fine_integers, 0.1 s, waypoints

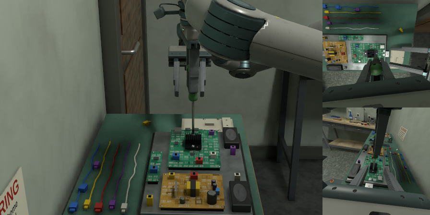R 555 -35 145, -3 88 -47, 100 4 0, 60. L 543 37 190, 0 0 -100, 19 -98 0, 33. Base. Camera 497 1234 629, 10 -92 -39, -99 -10 -2
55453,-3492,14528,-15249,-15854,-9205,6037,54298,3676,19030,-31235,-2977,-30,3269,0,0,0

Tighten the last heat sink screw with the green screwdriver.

55440,-3443,14506,-15236,-15773,-9260,6037,54171,3834,19036,-28301,-13481,-59,2285,28,6,1
